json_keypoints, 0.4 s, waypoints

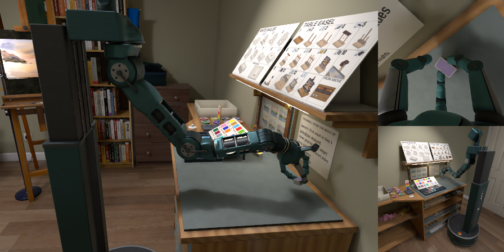R 731 -110 893, 53 -6 -85, -79 -40 -47, 34, tips 0 -30 152, 20 12 154, -20 11 153. Base. Camera 186 -849 1361, 13 94 -32, 99 -13 3
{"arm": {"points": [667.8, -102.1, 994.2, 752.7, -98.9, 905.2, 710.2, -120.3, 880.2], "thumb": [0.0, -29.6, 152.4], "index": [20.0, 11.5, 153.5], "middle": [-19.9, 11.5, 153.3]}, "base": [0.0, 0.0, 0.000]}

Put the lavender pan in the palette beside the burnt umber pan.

{"arm": {"points": [629.3, -63.5, 1001.5, 722.3, -75.7, 924.1, 701.1, -106.4, 913.2], "thumb": [0.0, -29.8, 152.5], "index": [11.2, 6.7, 149.7], "middle": [-11.2, 6.7, 149.5]}, "base": [-0.2, 0.0, 0.000]}
